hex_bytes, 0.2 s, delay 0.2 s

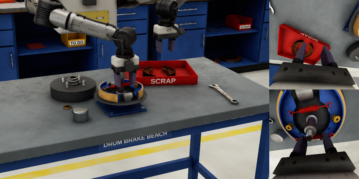R -29 562 1531, 0 100 1, 91 0 40, 49. L 138 494 1768, 0 100 0, -92 0 -40, 46. Base. Camera 682, 1 36 93, 100 -1 0

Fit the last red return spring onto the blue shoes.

8037FF826800800800967800800800800800800839800800800
